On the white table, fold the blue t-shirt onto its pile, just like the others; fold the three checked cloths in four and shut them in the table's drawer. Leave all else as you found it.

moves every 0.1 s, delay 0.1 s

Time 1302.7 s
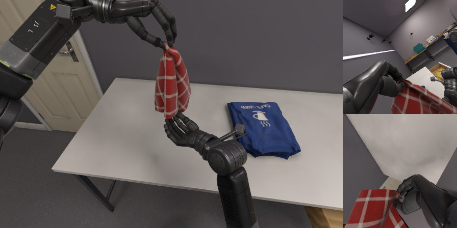C545 R503595343438469572487595529019t515532623i521566625m504566625r488564622l472565609e552635244 L497538348564577492424564510001t515459623i520444625m504443625r488448622l473446609e408553304 E497545

Rt501514496i500493498r500499500
Ri500495499m500497499r500498500l500498500
Rt500505499i500497500m500497500r500497500
R501499500l500498500
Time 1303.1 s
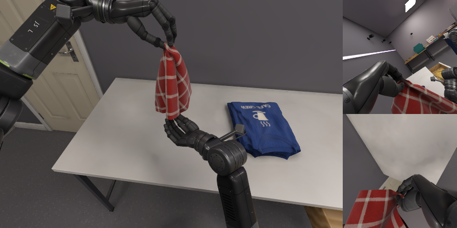C545 R503595343438469572487595529001t516545620i521559623m504562624r488562622l472564609e552635244 L497538348564577492424564510001t515459623i520444625m504443625r488448622l473446609e408553304 E497545

Ri500496499m500497500r500498500l500498500
Rt501505498i500495498m500497499r500497500l500497500
hold
Ri499495499
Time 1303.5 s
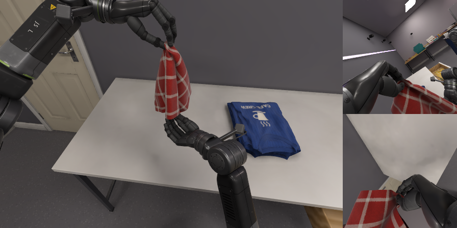C545 R503595343438469572487595529000t516546620i521558623m504559624r488559622l472561609e552635244 L497538348564577492424564510001t515459623i520444625m504443625r488448622l473446609e408553304 E497545

hold
Rm500499500
Rt501505498i500494498r500499500l501499500
Rt501506498m500499500
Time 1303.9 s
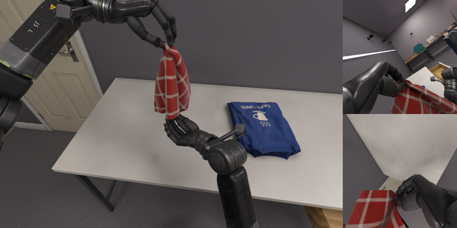C545 R503595343438469572487595529000t516546620i521558624m504558623r488557622l472559609e552635244 L497538348564577492424564510001t515459623i520444625m504443625r488448622l473446609e408553304 E497545

Rm500499500l500499500
Rr500499500l500499500
Rt501506498i500493498m500498500l500499500
hold
Rr500499500l500499500
R501499498t501507498l500499500
Rm500498499r500499500l500499500
Rt501507497i499492497r500499500l500499500
Rt501507497m500497499r500499500l500499500
hold
hold
hold
Ri499491497
hold
hold
Rr500499500l500499500
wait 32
R508494500503500493500
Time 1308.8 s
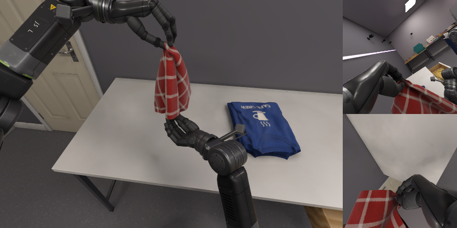C545 R503595343438469572487595529000t516547621i521558625m504556624r488553622l472555609e552635244 L497538348564577492424564510001t515459623i520444625m504443625r488448622l473446609e408553304 E497545

R516490502506499486500
R521487503508499482500
R520488503507499482500
R519488502507499482500
